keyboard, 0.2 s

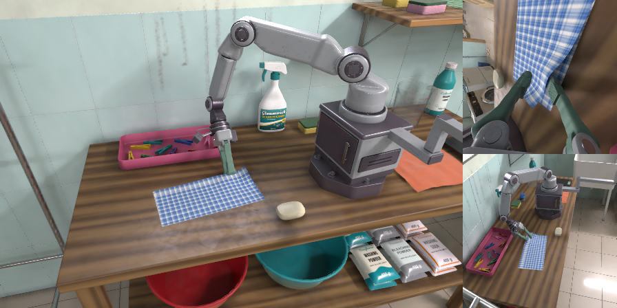R -8 591 771, 21 73 -65, -21 68 70, 30. Camera 622, 0 57 82, 100 0 0

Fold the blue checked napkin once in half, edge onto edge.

> r9 w4 z26
